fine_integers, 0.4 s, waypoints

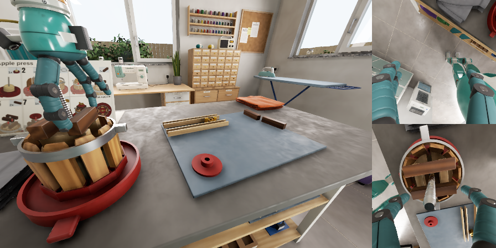R 485 -69 990, 0 -1 -100, 85 -53 1, 124, tips 0 -58 145, 12 61 147, -12 104 128. L 276 391 1180, 0 0 -100, 0 -100 0, 126, tips 0 75 145, 12 -74 147, -12 -74 147. Base. Head -42 26. Camera 176 -62 1071, 67 -61 -44, -67 -74 0
48515,-6941,99022,27368,15184,-135,12384,0,-5845,14500,1152,6084,14668,-1152,10414,12775,27554,39147,118047,-31373,-14,-13,12610,0,7514,14545,1151,-7402,14656,-1151,-7403,14656,0,0,0,-7384,4521

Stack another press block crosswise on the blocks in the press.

48515,-6946,100970,27371,15184,-135,12482,0,-5924,14480,1152,6139,14704,-1152,10478,12710,27534,39161,118079,-31373,-15,-17,12610,0,7514,14545,1151,-7402,14656,-1151,-7403,14656,0,13,-2,-7367,4523
